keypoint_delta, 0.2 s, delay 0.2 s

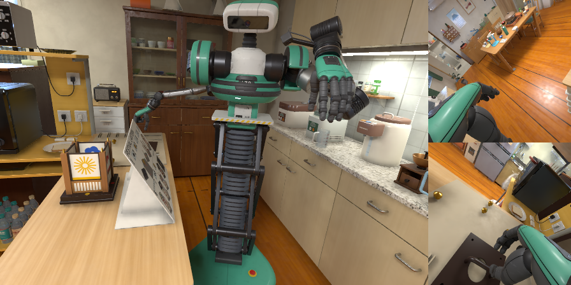R -413 398 1392, -1 100 0, -99 -1 -14, 28, tips 15 26 125, 24 68 125, 6 69 125, -10 40 66, -22 39 59. L 263 98 587, 0 100 0, 10 0 99, 96, tips 15 12 123, 21 -106 124, 4 -106 125, -13 -107 122, -28 -104 102. Base. Camera 1367, 2 32 95, 100 -6 0

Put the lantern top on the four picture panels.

R503522511496500503505501505t500500500i500500500m500500500r500500500l500500499 L500501500 B500500500
